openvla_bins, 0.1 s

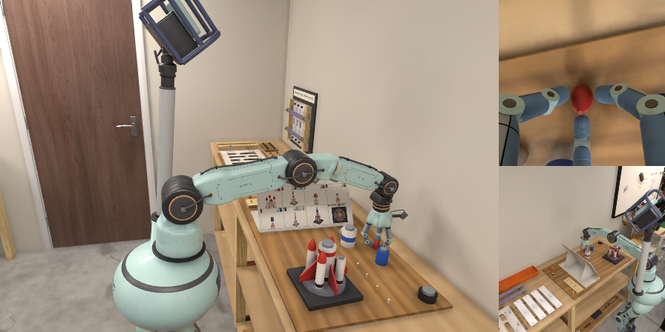R 491 294 1271, 5 92 38, -49 36 -80, 32, tips 0 -24 146, 21 12 146, -21 12 146. Base. Camera 1595, 2 -94 -34

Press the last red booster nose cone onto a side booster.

128 128 128 128 128 128 49 128 128 128 128 128 128 128 128 128 128 128 128
